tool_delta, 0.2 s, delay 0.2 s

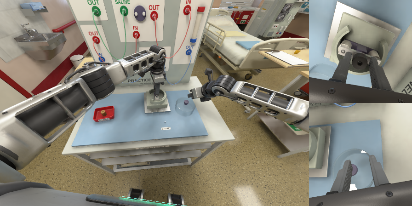R 216 404 418, -16 79 59, 97 0 26, 34. L 11 406 466, 0 100 0, -24 0 97, 35. Base. Head 6 48. Camera 533, 0 75 66, 100 0 0

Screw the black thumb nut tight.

L500500500500500500465 B500500500
